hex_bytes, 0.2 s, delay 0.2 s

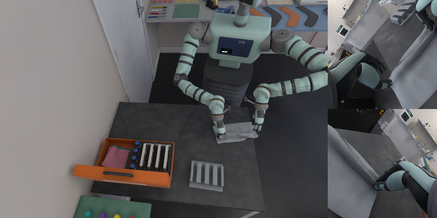R 242 986 515, 0 100 -3, 13 -3 -99, 0, tips 13 33 106, 18 43 106, 3 43 106. L 428 940 539, 0 100 -2, 8 2 100, 26, tips 12 -20 104, 17 -59 105, 3 -58 105. Base. Camera 1010, -6 80 59, 100 8 0

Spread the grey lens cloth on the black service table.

7707FF7F980180084DFFF800800800800800800800800800800800800800800800ACF800800800800800800800800800800800800
